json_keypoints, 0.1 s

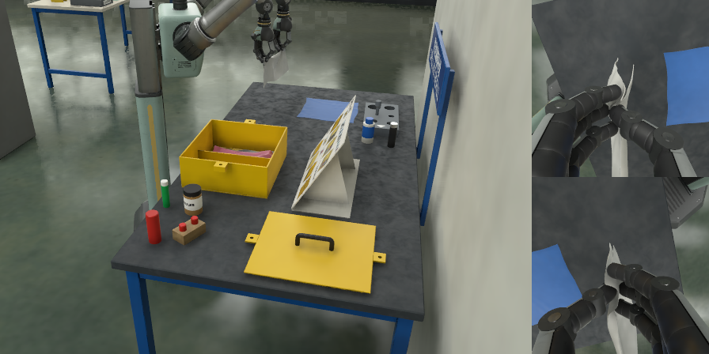R 414 -42 247, 0 -1 -100, -77 64 0, 1, tips 0 -13 143, 23 -4 145, 0 5 146, -23 -2 145. L 537 107 251, 1 0 -100, 77 -64 1, 0, tips 0 -2 142, 23 -8 146, 0 -19 146, -23 -8 145. Base. Camera -40 -2275 912, 18 85 -49, 98 -20 1
{"right": {"points": [414.5, -40.7, 367.1, 422.1, -48.3, 247.2, 406.0, -35.0, 247.1], "thumb": [0.0, -13.1, 143.1], "index": [23.0, -3.9, 144.7], "middle": [0.0, 5.5, 145.7], "ring": [-23.0, -1.7, 145.1]}, "left": {"points": [535.7, 107.0, 370.9, 544.2, 100.2, 250.9, 528.8, 113.1, 250.8], "thumb": [0.0, -2.3, 142.5], "index": [23.0, -8.3, 145.6], "middle": [0.0, -19.3, 146.2], "ring": [-23.0, -8.3, 145.2]}, "base": [0.0, 0.0, 0.000]}

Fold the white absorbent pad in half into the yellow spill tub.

{"right": {"points": [415.9, -36.8, 379.3, 422.6, -44.3, 259.3, 407.5, -31.0, 259.3], "thumb": [0.0, -10.7, 142.2], "index": [23.0, -3.5, 144.3], "middle": [0.0, 3.4, 144.8], "ring": [-23.0, -1.4, 144.8]}, "left": {"points": [541.1, 108.2, 383.0, 549.3, 101.3, 263.1, 534.4, 114.6, 263.0], "thumb": [0.0, -4.8, 141.7], "index": [23.0, -7.9, 145.4], "middle": [0.0, -16.8, 145.1], "ring": [-23.0, -8.8, 145.1]}, "base": [0.0, -0.1, 0.000]}
